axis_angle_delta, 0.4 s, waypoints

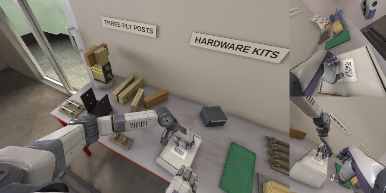R 294 -68 176, 60 -23 -77, 72 -27 64, 60, tips 14 9 124, 21 84 126, 4 84 126, -12 85 122, -28 86 109. L 466 -74 95, 0 -7 -100, -3 100 -7, 30, tips 15 -24 125, 21 -69 125, 4 -69 125, -13 -70 121, -27 -71 109. Base. Head 17 46. Camera 128 23 758, 67 21 -72, 30 -96 0

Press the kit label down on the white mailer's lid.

right position: -0.1 0.0 0.0; thumb: 0.0 0.0 0.0; index: 0.0 0.0 0.0; middle: 0.0 0.0 0.0; ring: 0.0 0.0 0.0; little: 0.0 0.0 0.0
left position: -3.1 1.0 -0.3; rotation: -0.90 -0.23 -0.36 0.1; gripper: 3.0; thumb: -0.1 0.0 0.0; index: 0.0 0.0 0.0; middle: 0.0 0.0 0.0; ring: 0.0 0.0 0.0; little: 0.0 0.0 0.0
base: 0.0 0.0 0.0
